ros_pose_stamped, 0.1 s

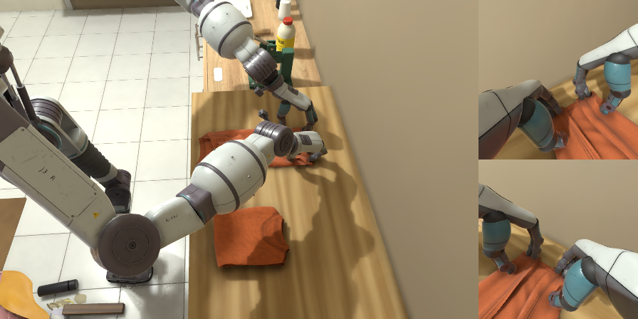R 742 -48 25, 4 25 -97, 98 16 8, 43, tips 21 27 153, 30 90 155, 6 89 155. L 741 61 26, 5 -25 -97, -98 15 -9, 43, tips 21 -27 153, 30 -90 155, 6 -90 154. Base. Camera 495 -731 922, 4 60 -80, 100 -7 0
right_pose: {position: {x: 0.7419, y: -0.0478, z: 0.0248}, orientation: {x: -0.640, y: -0.758, z: -0.108, w: 0.066}}
right_gripper: {position: 0.0426}
right_thumb: {thumb_x: 0.0213, thumb_y: 0.0266, thumb_z: 0.1535}
right_index: {index_x: 0.0300, index_y: 0.0898, index_z: 0.1545}
right_middle: {middle_x: 0.0060, middle_y: 0.0893, middle_z: 0.1546}
left_pose: {position: {x: 0.7406, y: 0.0612, z: 0.0261}, orientation: {x: 0.640, y: -0.757, z: 0.113, w: 0.065}}
left_gripper: {position: 0.0429}
left_thumb: {thumb_x: 0.0213, thumb_y: -0.0267, thumb_z: 0.1532}
left_index: {index_x: 0.0301, index_y: -0.0899, index_z: 0.1547}
left_middle: {middle_x: 0.0061, middle_y: -0.0900, middle_z: 0.1545}
base: {forward: 0.0000, left: 0.0000, turn_left: 0.000}

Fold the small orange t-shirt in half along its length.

right_pose: {position: {x: 0.7430, y: -0.0477, z: 0.0217}, orientation: {x: -0.640, y: -0.758, z: -0.108, w: 0.066}}
right_gripper: {position: 0.0431}
right_thumb: {thumb_x: 0.0212, thumb_y: 0.0257, thumb_z: 0.1530}
right_index: {index_x: 0.0299, index_y: 0.0899, index_z: 0.1545}
right_middle: {middle_x: 0.0061, middle_y: 0.0894, middle_z: 0.1546}
left_pose: {position: {x: 0.7407, y: 0.0612, z: 0.0225}, orientation: {x: 0.640, y: -0.757, z: 0.114, w: 0.065}}
left_gripper: {position: 0.0436}
left_thumb: {thumb_x: 0.0212, thumb_y: -0.0259, thumb_z: 0.1533}
left_index: {index_x: 0.0301, index_y: -0.0900, index_z: 0.1547}
left_middle: {middle_x: 0.0062, middle_y: -0.0901, middle_z: 0.1545}
